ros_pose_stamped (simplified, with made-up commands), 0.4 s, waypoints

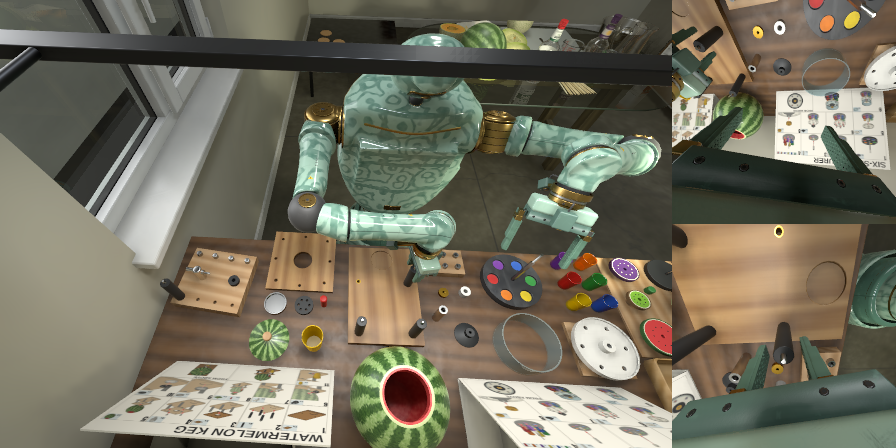R 433 35 113, 0 0 -100, -98 -20 0, 44. L 473 248 308, 48 -16 -86, 34 94 1, 110. Base. Camera 810 -176 877, -56 -2 -83, -5 100 1
right_pose: {position: {x: 0.4329, y: 0.0346, z: 0.1129}, orientation: {x: 0.773, y: -0.634, z: 0.001, w: 0.000}}
right_gripper: {position: 0.0437}
left_pose: {position: {x: 0.4730, y: 0.2485, z: 0.3083}, orientation: {x: 0.169, y: 0.950, z: -0.041, w: 0.258}}
left_gripper: {position: 0.1100}
base: {forward: 0.0000, left: 0.0000, turn_left: 0.000}

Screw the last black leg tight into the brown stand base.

right_pose: {position: {x: 0.4371, y: 0.0056, z: 0.1640}, orientation: {x: 0.754, y: -0.657, z: 0.001, w: 0.000}}
left_pose: {position: {x: 0.4728, y: 0.2487, z: 0.3085}, orientation: {x: 0.169, y: 0.950, z: -0.041, w: 0.258}}
base: {forward: 0.0001, left: 0.0001, turn_left: 0.000}
